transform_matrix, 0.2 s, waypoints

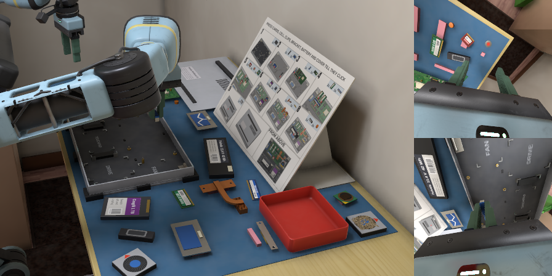R 514 -20 107, 0 9 -100, -100 -2 0, 10. L 377 448 98, 0 0 -100, -26 97 0, 61. Base. Camera 223 -1200 734, 29 82 -50, 94 -33 1
right matrix: 0.018 -1.000 -0.001 0.514 -0.996 -0.018 0.086 -0.020 -0.086 -0.001 -0.996 0.107; gripper: 0.010
left matrix: -0.966 -0.259 0.000 0.377 -0.259 0.966 0.004 0.448 -0.001 0.004 -1.000 0.098; gripper: 0.061
base: 0.000 0.000 0.000

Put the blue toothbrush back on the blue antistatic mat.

right matrix: 0.019 -1.000 0.009 0.527 -0.997 -0.018 0.075 -0.014 -0.075 -0.010 -0.997 0.111; gripper: 0.000
left matrix: -0.966 -0.259 0.000 0.377 -0.259 0.966 0.003 0.448 -0.001 0.003 -1.000 0.098
